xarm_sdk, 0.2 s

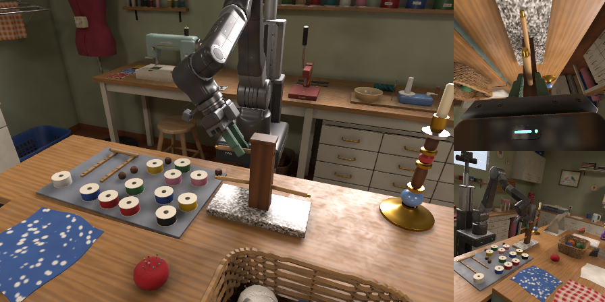R 532 76 193, 3 59 -81, -100 5 0, 24. Base. Camera 1212 254 570, -84 -27 -48, -31 95 0
arm.set_servo_cartesian([531.6, 76.1, 193.0, -179.7, 36.1, -92.5])
arm.set_gripper_position(188)
base.move(0.0, 0.0, 0.0)

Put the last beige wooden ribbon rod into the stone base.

arm.set_servo_cartesian([530.6, 65.0, 203.3, -179.6, 36.1, -92.6])
